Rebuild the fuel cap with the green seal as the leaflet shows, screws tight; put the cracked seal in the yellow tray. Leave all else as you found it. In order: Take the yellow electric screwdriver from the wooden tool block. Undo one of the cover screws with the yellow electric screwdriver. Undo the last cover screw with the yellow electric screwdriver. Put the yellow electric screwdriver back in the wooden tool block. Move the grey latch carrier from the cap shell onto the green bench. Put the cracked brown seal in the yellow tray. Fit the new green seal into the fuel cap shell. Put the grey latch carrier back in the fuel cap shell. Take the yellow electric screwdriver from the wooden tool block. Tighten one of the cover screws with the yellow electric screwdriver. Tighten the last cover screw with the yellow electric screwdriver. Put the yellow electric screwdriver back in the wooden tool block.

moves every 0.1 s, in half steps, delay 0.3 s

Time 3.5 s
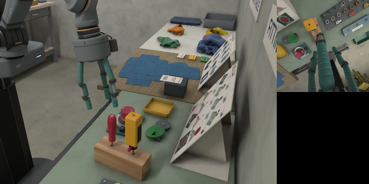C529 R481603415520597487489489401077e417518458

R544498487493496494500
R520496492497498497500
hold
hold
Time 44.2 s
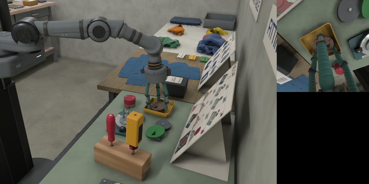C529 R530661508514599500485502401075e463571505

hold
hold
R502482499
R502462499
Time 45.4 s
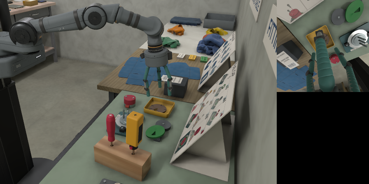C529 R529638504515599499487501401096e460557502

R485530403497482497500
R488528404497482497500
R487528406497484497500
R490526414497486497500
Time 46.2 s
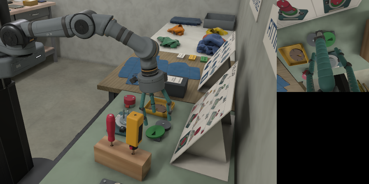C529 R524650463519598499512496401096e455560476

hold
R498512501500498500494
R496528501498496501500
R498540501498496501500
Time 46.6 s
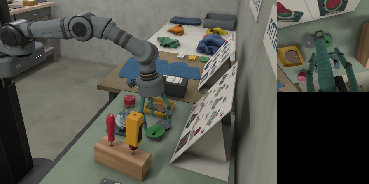C529 R524651459519598498515495401096e455561473

R501546502500496500500
R504540500
R504530499
R502514499500500500500
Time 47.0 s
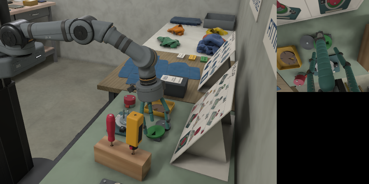C529 R523657460519598498518495402090e455564473

R501504502
hold
hold
hold
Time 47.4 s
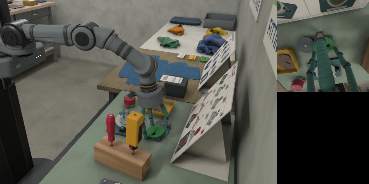C529 R524663460519598499518495402090e456569473

R501504497
R502506499
R502508499
R502508499
R500500500
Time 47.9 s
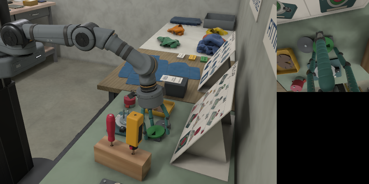C529 R524663459519598498518495402090e456570473

hold
hold
hold
hold
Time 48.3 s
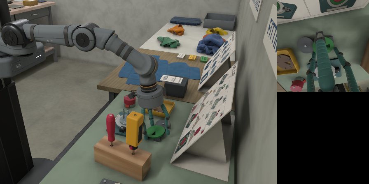C529 R524663459518598498518495402090e456571474

hold
R501500502500500500482
R501498502
hold
hold
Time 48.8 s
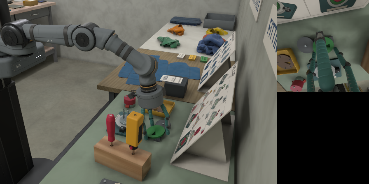C529 R524663459519598498518495402089e456570473

hold
hold
R500482500
R502460499
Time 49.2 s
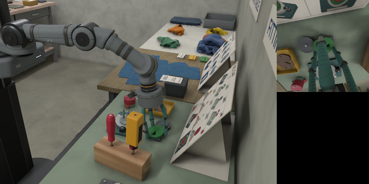C529 R524663460518598498518495402073e456570474

R499436498
R497426499
R493422503
R483432511500504504500
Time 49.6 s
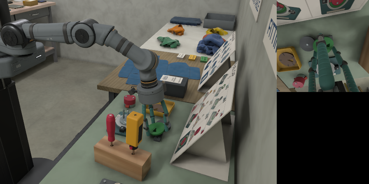C529 R524657460519598498518495402072e456567474

R461458522502512510500
R440486532504520516500
R428498537503524518500
R425502540503524518500
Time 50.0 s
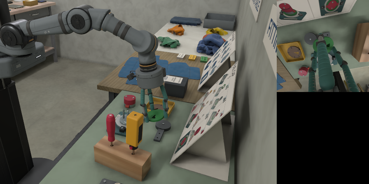C529 R521642461517598498516495401072e453555474

R426504542503524518500
R427504539505522517500
R441502532504518516500
R459502522503514512500
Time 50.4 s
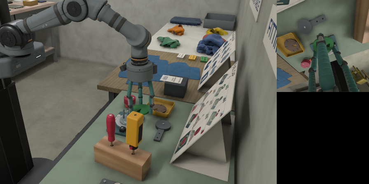C529 R506641469505600498499498400072e450545478

R479502512
R493500505
R498500501501500502500
hold
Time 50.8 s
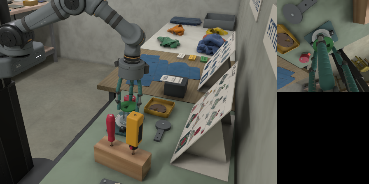C529 R495642475495600500487500401072e447540480

hold
R502514499
R500528500
R500538500
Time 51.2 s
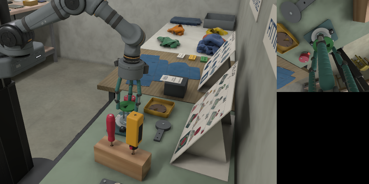C529 R494642475494600501486500401072e447540481

R500540500
R500540500
R500540500
R500538500
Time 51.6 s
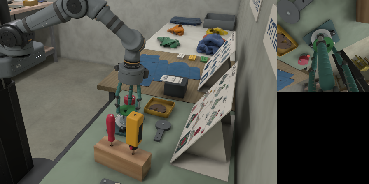C529 R494648475494600501486500401072e449543480

R500532500500500500515e503522497
R500518500e496516495
Re497506497
hold
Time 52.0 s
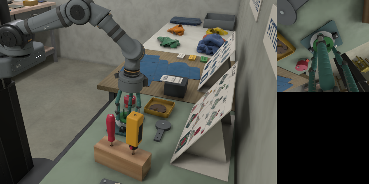C529 R494657475494600500487500401072e451548480

hold
hold
hold
hold
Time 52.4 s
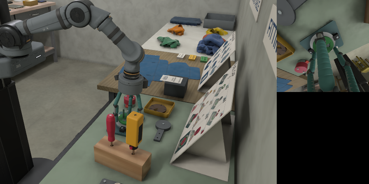C529 R494658475494600500487500401088e451550480

hold
R500486500
R502470499
R500452500501496497500
R500442500501492497500
R498442501500486496500
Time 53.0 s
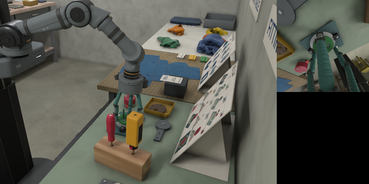C529 R494657475494600501487500401088e451549480

R500452500500480494500
R500466500498482494500
R500478500499488496500
hold
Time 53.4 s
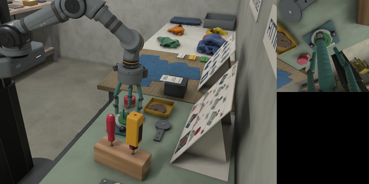C529 R494645475497600501493500400088e446541480

R500498500
hold
hold
R500500515500498500486
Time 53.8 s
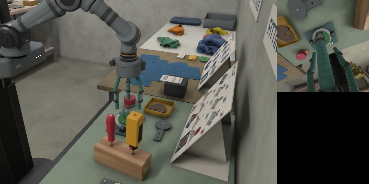C529 R494640475501600500502500400087e443537480

R501500536500496500500
R503500561500494500500
R502500581500492500500
R502500594500490500500
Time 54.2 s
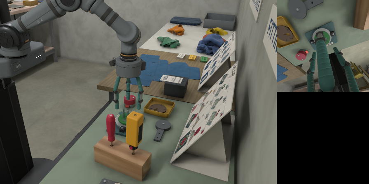C529 R494640476500600500503500400087e443537480

R502500598500490500500
R502500598501490502500
R501504596501490502500
R501520584500490500500
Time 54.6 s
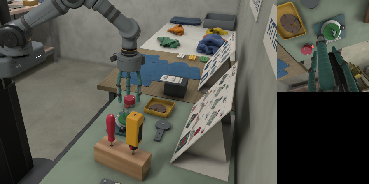C529 R495640492500600500509500400073e444535490

R501536564502492499500
R501540536502496499500
R503534512
R500520500
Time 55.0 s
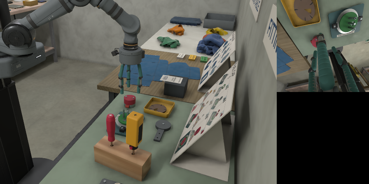C529 R495642513500600499516499401073e446537503

hold
hold
hold
R501516502
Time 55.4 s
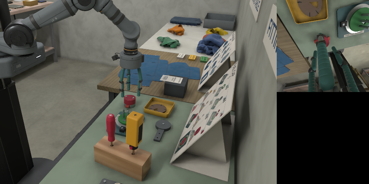C529 R495649517500600500518500402074e449541506

R501536504500498500500
R501548502
R500550500
R500546500
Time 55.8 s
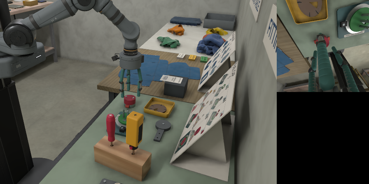C529 R495650517500600500518500402073e449541506

R500538500
R500522500
hold
hold
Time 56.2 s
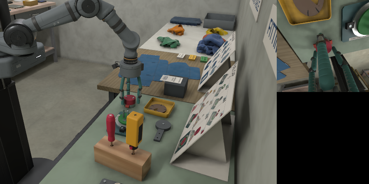C529 R495661518500600500519500402074e452548507

R500498500500500500460
R500500500500500500460
R500500500500500500460
R500500500500500500460
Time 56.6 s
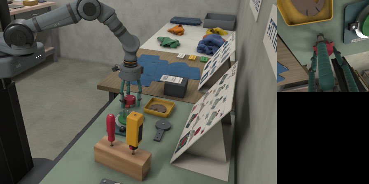C529 R495663518500600500519500402073e453550507

R500500500500500500460
R500500500500500500490
R500500500500500500490
R500500500500500500490
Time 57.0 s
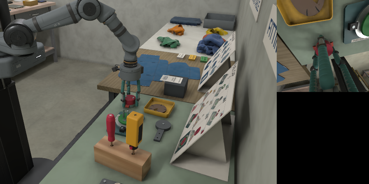C529 R495663518500600500519500402058e453550507

hold
hold
hold
hold
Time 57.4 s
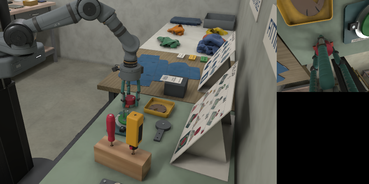C529 R495663518500600500519500402057e453550507

R500482500
R500460500
R500432500
R499414498
R501408491
R499416477
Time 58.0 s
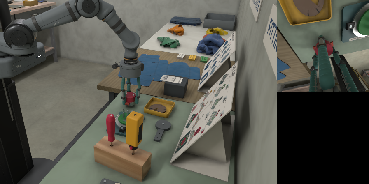C529 R495658518500600500519500402057e452547507

R499444449
R498470423e487488449
R497488411e490498442
R497496409e493502443
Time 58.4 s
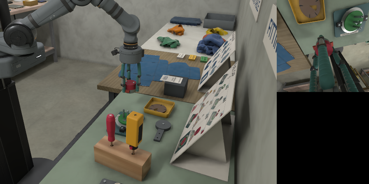C529 R495640514500600500519500402057e446536504

R497498411500502500500
R497498411
R498500413
R498504417
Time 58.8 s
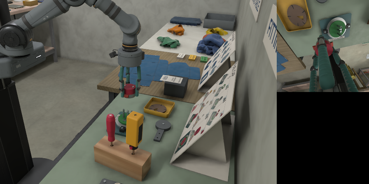C529 R494638495500600501519501402057e444535493

R498514445
R500524472
R500518494
hold
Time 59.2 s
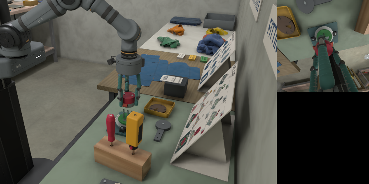C529 R494639477500600501518501402057e443536482

hold
hold
hold
hold
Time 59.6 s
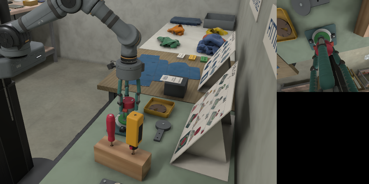C529 R494642475500600500518500402057e444538479

R500500500
R500504500
R500506500
R500508500
R498508501
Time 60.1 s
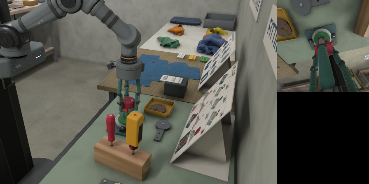C529 R494643475500600500518500402057e444538479

R498510501
R500510500
R500508500
R500508500
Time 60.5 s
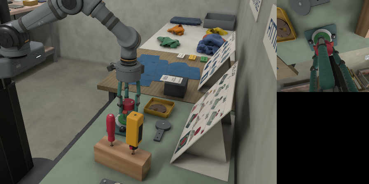C529 R494645475500600500518500402057e445539479

R500508500
R500508500
R500508500
R500508500
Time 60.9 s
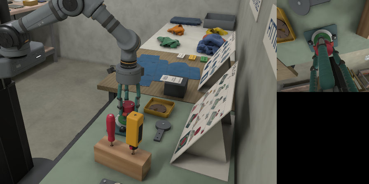C529 R494647475500600500518500402057e445541479

R500510500
R498510501
R498508501
R498508501
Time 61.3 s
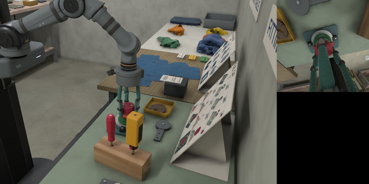C529 R494650475500600500518500402057e446542479

R500510500
R501508502
R501508502
R500508500
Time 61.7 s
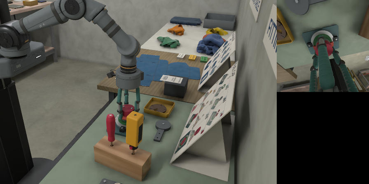C529 R494652475500600500518500402057e447544479

R498508501
R500498500
hold
hold
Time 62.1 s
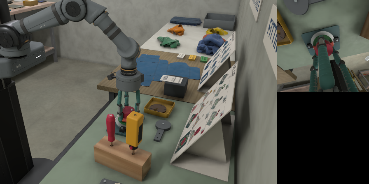C529 R494654475500600500518500402057e448545479

hold
hold
hold
R500500500500500500518
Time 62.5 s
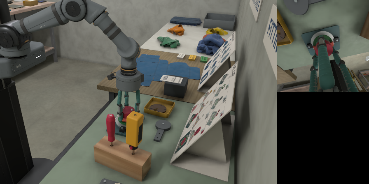C529 R494654475500600500518500402057e448545479

hold
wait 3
R498500501
hold
hold
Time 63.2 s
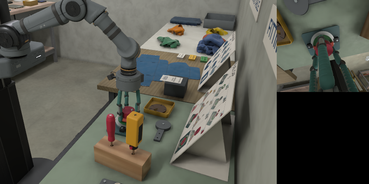C529 R494654475500600500518500402064e448545479

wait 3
R500484500
R500464500
R500440500
R501422497500500500503
